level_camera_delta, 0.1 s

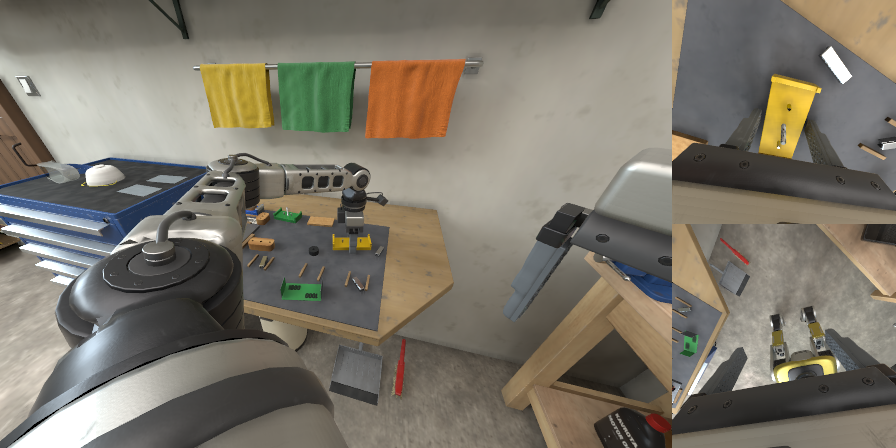R 181 150 68, 0 100 0, 56 0 -83, 110. L 49 414 550, 0 100 0, 1 0 -100, 62. Base. Head 56 32. Camera 431, 0 54 84, 100 0 0

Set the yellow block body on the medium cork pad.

R500500500 L500500500500500500480 B500500500
